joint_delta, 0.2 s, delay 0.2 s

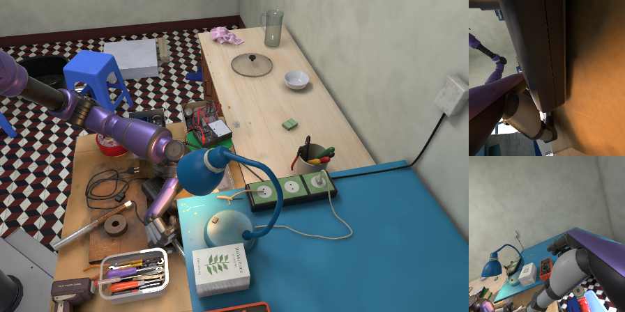R joints 52 35 -45 102 -93 40 -143, 781 -9 422, -20 87 -45, 94 30 17, 168, tips 26 -19 216, 37 182 218, 7 183 219, -22 184 213, -49 181 180. L joints -5 34 9 97 96 -71 -149, 640 455 11, 78 -32 -53, 39 92 2, 11, tips 30 -55 196, 31 -108 197, 9 -76 130, -17 -70 115, -37 -68 105. Torso joints 415. Camera 1103 37 1142, -35 58 -74, 85 53 2

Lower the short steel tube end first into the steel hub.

Rt500500500 L499496501498500504498493t500495500i500504501m501500500r500500500l500499500
